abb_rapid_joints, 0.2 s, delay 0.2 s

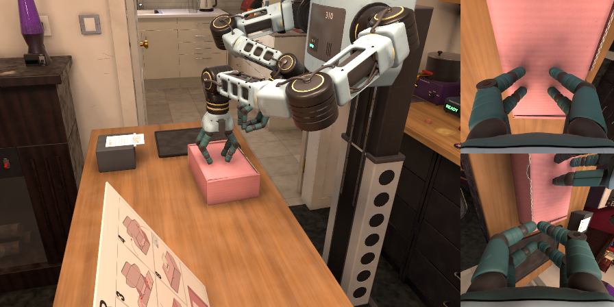R joints 77 22 -115 139 25 -100 118, 318 -50 127, 63 4 -78, 77 5 63, 0, tips 18 -8 129, 19 8 128, -19 7 128, -19 -7 128. L joints 64 28 -83 99 66 -88 74, 428 56 87, 2 0 -100, -100 -7 -2, 35, tips 18 26 131, 19 -26 131, -19 -26 131, -19 26 131. Torso joints 814. Base. Camera 624 974 570, -22 -86 -45, -97 24 1
T_ROB_R: MoveAbsJ [77.0,22.0,-115.0,138.7,25.5,-99.6,117.9], vmax, fine, tool0;
T_ROB_R: g_MoveTo 0.0;
T_ROB_R: Set_thumb [18.2,-8.4,128.9];
T_ROB_R: Set_index [18.6,7.6,128.0];
T_ROB_R: Set_middle [-18.6,7.2,128.0];
T_ROB_R: Set_ring [-18.6,-6.9,128.1];
T_ROB_L: MoveAbsJ [64.3,28.1,-83.0,98.7,66.2,-87.6,73.6], vmax, fine, tool0;
T_ROB_L: g_MoveTo 34.9;
T_ROB_L: Set_thumb [18.4,25.5,131.2];
T_ROB_L: Set_index [18.6,-25.6,130.9];
T_ROB_L: Set_middle [-18.6,-25.5,131.1];
T_ROB_L: Set_ring [-18.6,25.8,131.2];
Set_torso [813.6];
Set_base [0.0,0.0,0.0];

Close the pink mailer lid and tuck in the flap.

T_ROB_R: MoveAbsJ [77.0,22.0,-114.9,138.7,25.6,-99.5,117.8], vmax, fine, tool0;
T_ROB_R: g_MoveTo 4.7;
T_ROB_R: Set_thumb [18.1,-10.8,129.6];
T_ROB_R: Set_index [18.6,10.8,129.3];
T_ROB_R: Set_middle [-18.6,9.7,129.0];
T_ROB_R: Set_ring [-18.6,-9.5,129.2];
T_ROB_L: MoveAbsJ [63.8,28.0,-83.0,97.8,66.7,-87.2,72.9], vmax, fine, tool0;
T_ROB_L: g_MoveTo 34.8;
T_ROB_L: Set_thumb [18.4,26.2,131.2];
T_ROB_L: Set_index [18.6,-26.3,131.4];
T_ROB_L: Set_middle [-18.6,-26.3,131.6];
T_ROB_L: Set_ring [-18.6,25.6,131.7];
Set_base [0.0,-0.1,0.0];
